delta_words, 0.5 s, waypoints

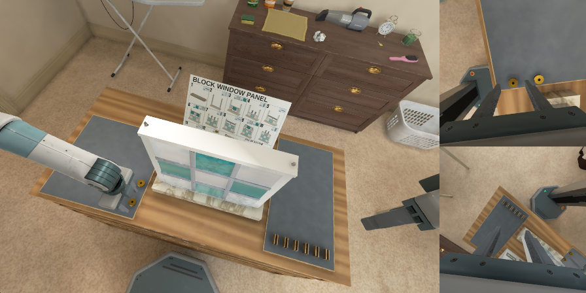R 391 427 81, 0 100 0, -96 0 -27, 67. L -260 819 206, 0 100 0, 24 0 97, 67. Base. Camera 878, 9 87 48, 100 -10 0

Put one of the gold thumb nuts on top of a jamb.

R right 0 L down 15 away 1 tipaway 0 close 25 B500500500
